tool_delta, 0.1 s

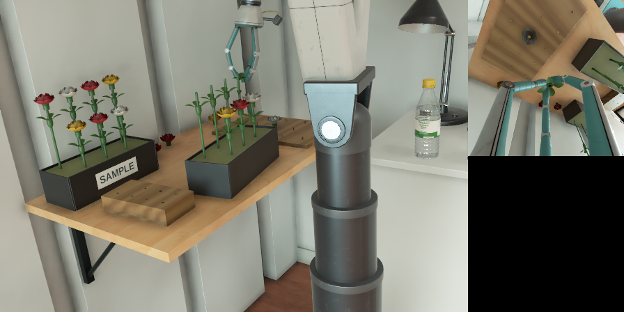R -1 309 1488, -19 98 -9, -48 -18 -86, 11, tips 0 -5 199, 14 8 199, -13 7 199. Base. Camera 498, -4 35 94, 99 10 0

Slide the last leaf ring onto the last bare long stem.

R521569477490499496489t500502499i497498498m503499498 B500500500
